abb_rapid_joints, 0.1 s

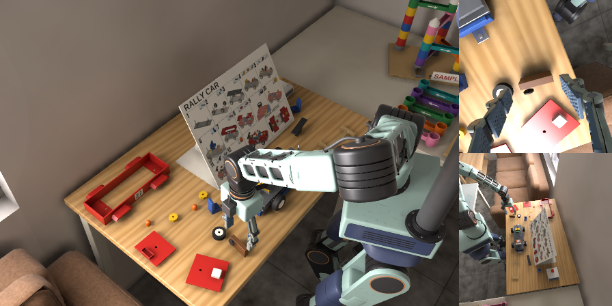R joints -81 59 -64 131 79 51 85, 347 156 82, 0 -1 -100, -83 55 0, 78. Torso joints 407. Base. Camera 192 845 1138, 18 -66 -73, -96 -28 1
MoveAbsJ [-80.6,58.6,-63.7,130.9,78.7,51.1,84.7], vmax, fine, tool0;
g_MoveTo 77.9;
Set_torso [406.9];
Set_base [0.0,0.0,0.0];

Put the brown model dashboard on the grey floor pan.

MoveAbsJ [-80.2,58.8,-62.8,131.0,80.1,50.6,83.9], vmax, fine, tool0;
